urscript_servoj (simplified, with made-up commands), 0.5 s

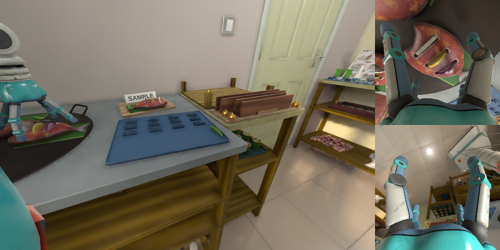R joints 66 98 -28 123 122 -110 -38, 301 -379 313, 0 0 -100, 0 100 0, 126, tips 0 -73 123, 72 0 123, 0 72 123, -72 0 123. L joints -47 59 46 116 -106 95 47, 145 616 38, 0 0 -100, 57 82 0, 126, tips 0 71 123, 88 0 116, 0 -69 123, -87 0 116. Torso joints 418. Base. Head 40 27. Camera 147 59 220, 68 57 -45, 64 -77 0
right: servoj([1.1604, 1.7101, -0.4809, 2.1427, 2.1213, -1.9232, -0.6683])
right: rq_move(0)
right: set_thumb([0.000, -0.073, 0.123])
right: set_index([0.072, 0.000, 0.123])
right: set_middle([0.000, 0.072, 0.123])
right: set_ring([-0.072, 0.000, 0.123])
left: servoj([-0.8123, 1.0294, 0.7944, 2.0311, -1.8450, 1.6539, 0.8126])
left: rq_move(0)
left: set_thumb([0.000, 0.071, 0.123])
left: set_index([0.088, 0.000, 0.116])
left: set_middle([0.000, -0.069, 0.123])
left: set_ring([-0.087, 0.000, 0.116])
set_torso([0.418])
set_base([0.000, 0.000, 0.0000])
set_head([0.6984, 0.4713])

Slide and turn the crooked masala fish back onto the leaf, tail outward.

left: servoj([-0.8869, 1.0153, 0.9854, 1.8484, -1.7830, 1.7117, 0.7194])
left: set_thumb([0.000, 0.073, 0.123])
left: set_index([0.095, 0.000, 0.110])
left: set_middle([0.000, -0.072, 0.123])
left: set_ring([-0.096, 0.000, 0.110])
set_base([0.000, 0.000, -0.0002])
